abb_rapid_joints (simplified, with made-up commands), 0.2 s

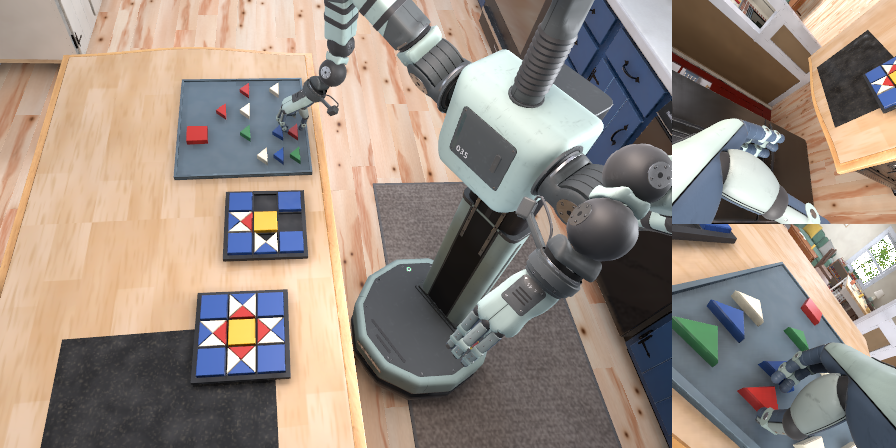R joints 151 46 -62 133 -37 32 -52, 283 -490 35, 1 1 -100, 87 -49 1, 27, tips 13 20 105, 20 59 105, 5 59 105, -8 34 56. L joints 170 45 45 102 72 -25 -41, 472 278 415, 0 0 -100, -100 0 0, 81, tips 13 10 103, 18 -89 104, 3 -89 105, -11 -90 102. Torso joints 828. Base. Camera 820 349 1021, -38 -42 -82, -82 57 8
T_ROB_R: MoveAbsJ [151.3,46.0,-62.2,133.3,-37.0,31.7,-51.7], v10, fine, tool0;
T_ROB_R: g_MoveTo 27.1;
T_ROB_R: Set_thumb [12.5,19.6,104.8];
T_ROB_R: Set_index [20.0,59.1,105.1];
T_ROB_R: Set_middle [5.2,59.5,105.1];
T_ROB_R: Set_ring [-8.5,34.0,55.7];
T_ROB_L: MoveAbsJ [170.4,45.4,44.7,102.4,71.6,-25.3,-40.5], v10, fine, tool0;
T_ROB_L: g_MoveTo 80.6;
T_ROB_L: Set_thumb [12.6,10.3,103.3];
T_ROB_L: Set_index [17.8,-89.0,104.3];
T_ROB_L: Set_middle [3.4,-89.5,105.3];
T_ROB_L: Set_ring [-10.6,-90.1,102.1];
Set_torso [828.3];
Set_base [0.0,0.0,0.0];

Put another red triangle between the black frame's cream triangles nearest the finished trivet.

T_ROB_R: MoveAbsJ [150.3,47.6,-60.9,132.5,-36.9,32.5,-52.2], v40, fine, tool0;
T_ROB_R: Set_thumb [12.7,19.7,104.8];
T_ROB_R: Set_index [19.9,59.2,105.5];
T_ROB_R: Set_middle [5.2,58.8,105.6];
T_ROB_R: Set_ring [-7.7,34.0,55.3];
Set_base [0.1,0.0,0.0];
